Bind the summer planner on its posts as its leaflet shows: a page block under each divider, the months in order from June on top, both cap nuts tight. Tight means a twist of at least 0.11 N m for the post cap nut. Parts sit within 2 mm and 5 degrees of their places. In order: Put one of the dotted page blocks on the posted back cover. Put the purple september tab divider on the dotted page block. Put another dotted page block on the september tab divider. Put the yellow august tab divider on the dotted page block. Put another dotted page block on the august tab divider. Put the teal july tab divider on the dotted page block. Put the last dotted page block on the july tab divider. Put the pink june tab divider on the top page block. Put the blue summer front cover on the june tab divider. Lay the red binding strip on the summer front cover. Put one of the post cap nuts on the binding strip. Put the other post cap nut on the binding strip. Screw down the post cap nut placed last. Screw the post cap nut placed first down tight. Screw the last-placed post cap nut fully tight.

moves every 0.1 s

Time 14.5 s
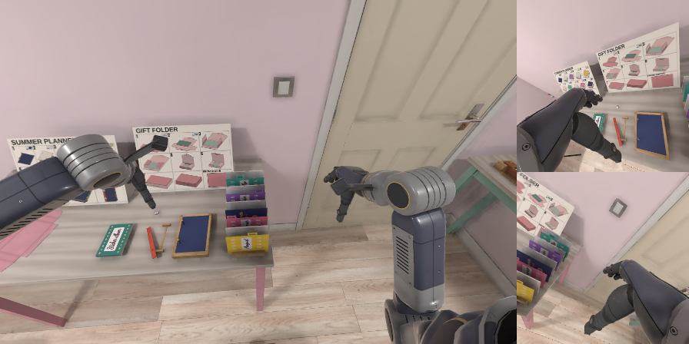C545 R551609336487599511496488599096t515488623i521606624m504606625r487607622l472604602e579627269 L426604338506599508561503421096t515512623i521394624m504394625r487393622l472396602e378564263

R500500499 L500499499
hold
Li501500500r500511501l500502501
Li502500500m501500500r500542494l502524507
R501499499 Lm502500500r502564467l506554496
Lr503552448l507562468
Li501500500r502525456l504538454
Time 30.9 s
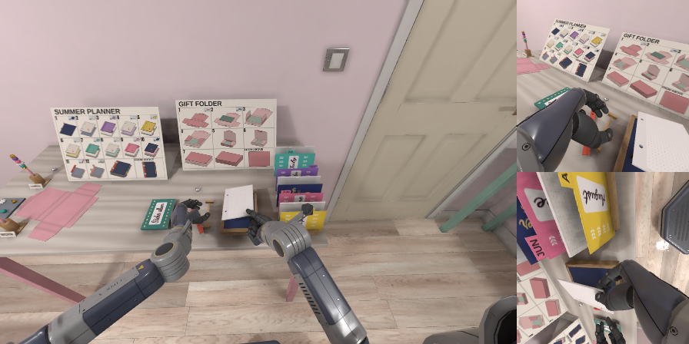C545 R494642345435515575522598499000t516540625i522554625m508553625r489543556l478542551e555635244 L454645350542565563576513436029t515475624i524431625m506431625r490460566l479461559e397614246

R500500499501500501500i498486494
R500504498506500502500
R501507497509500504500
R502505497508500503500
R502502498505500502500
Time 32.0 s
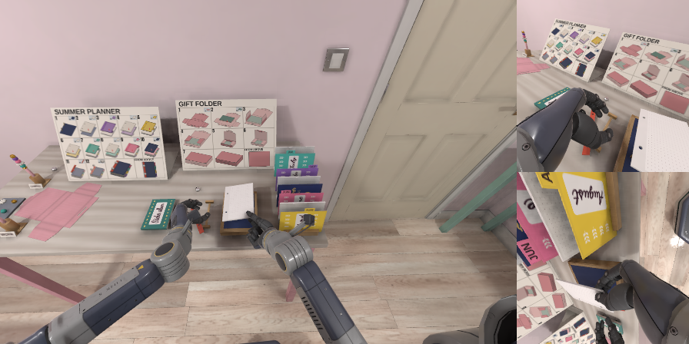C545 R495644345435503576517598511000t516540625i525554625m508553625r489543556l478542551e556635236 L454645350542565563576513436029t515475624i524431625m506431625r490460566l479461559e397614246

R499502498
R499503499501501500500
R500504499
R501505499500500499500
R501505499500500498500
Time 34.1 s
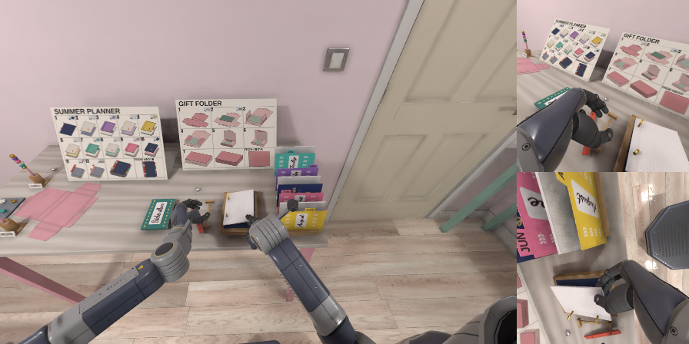C545 R495650344448541575545588483007t516536625i525559625m508557625r489542556l478541551e549635254 L454645350542565563576513436029t515475624i524431625m506431625r490460566l479461559e397614246

R508502488493502494500r500498506l500499504
R513495487497500496500i499501500l501499503
R515480489502494495500r500500503l500500502
R515466493506488494500i500498500r500500502l500500503
R515461494508485494500i500497500r500500502l500500503
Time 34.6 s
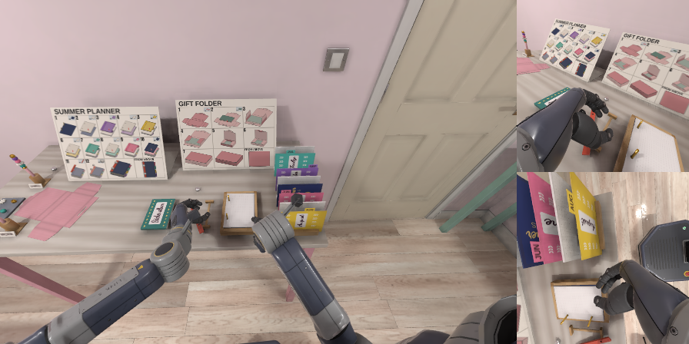C545 R501643338447549570555582485012t516534625i524562625m507559625r490540562l478539556e549635253 L454645350542565563576513436029t515475624i524431625m506431625r490460566l479461559e397614246

R515461495509485494500t499500499r500500502
R517465498509486494500r500500502l501500502
R519469501508486494500r500500502
R521475503508485494500m499500500
R523480506509485494500
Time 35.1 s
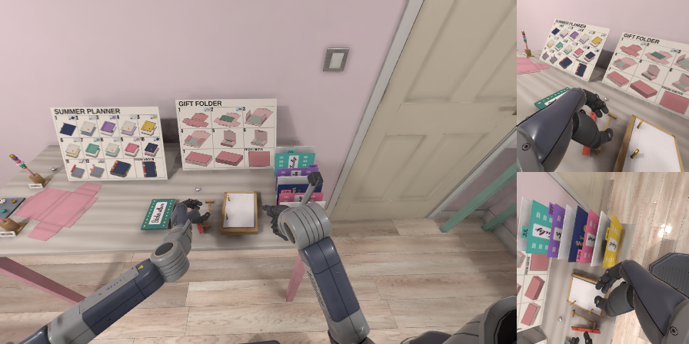C545 R510624338434545560564575515010t515534624i524559625m507559625r490540566l479539559e550635253 L454645350542565563576513436029t515475624i524431625m506431625r490460566l479461559e397614246

R526485510509485494500
R528489512509485494500
R529494514508485494500
R530497516508485494500
R531498518509485494500
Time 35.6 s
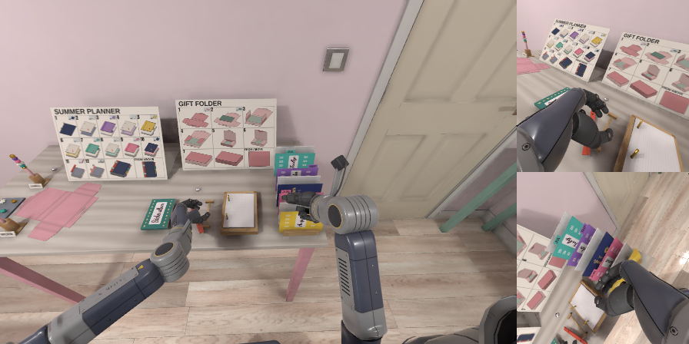C545 R525619345423545546564563545010t515534624i524559625m506559625r490540566l479540559e551635253 L454645350542565563576513436029t515475624i524431625m506431625r490460566l479461559e397614246

R532499518509486493500
R532499518509486493500
R531499518509485494500
R531499518508485494500
R531499518508485493500
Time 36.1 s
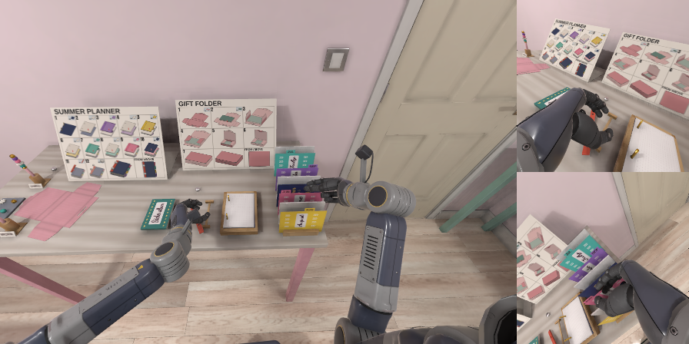C545 R542619355418547531553547571010t515534624i524559625m506559625r490540566l479540559e553633262 L454645350542565563576513436029t515475624i524431625m506431625r490460566l479461559e397614246

R531499518509485493500
R530500518509486494500
R529500518508486494500
R527501518508485493500
R523503520509485493500
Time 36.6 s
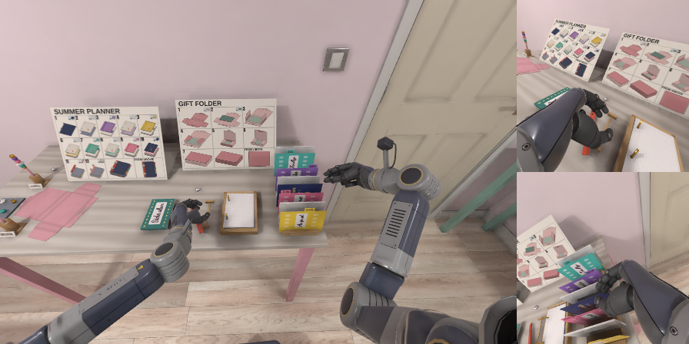C545 R558620365417554515534528590010t515534624i524559625m506559625r490540566l479540559e560628277 L454645350542565563576513436029t515475624i524431625m506431625r490460566l479461559e397614246

R518505522509486494500
R510509523509486494500
R503513525508486493500
R497515525507487494500
R494514522507489495500
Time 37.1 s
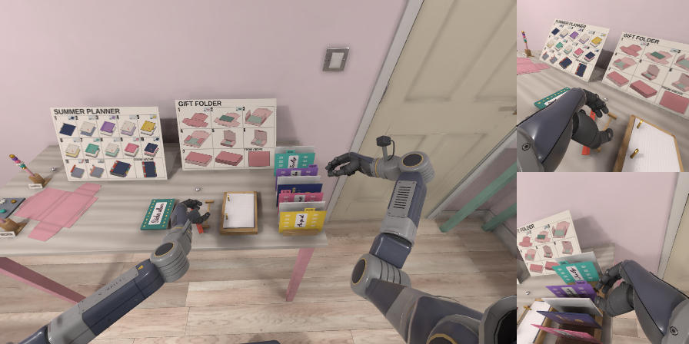C545 R563626378421561501510511599010t515534624i524559625m506559625r490540566l479540559e566620288 L454645350542565563576513436029t515475624i524431625m506431625r490460566l479461559e397614246

R494510514505493496500
R496505506503497498500
R498501502501499499500
hold
R500499499
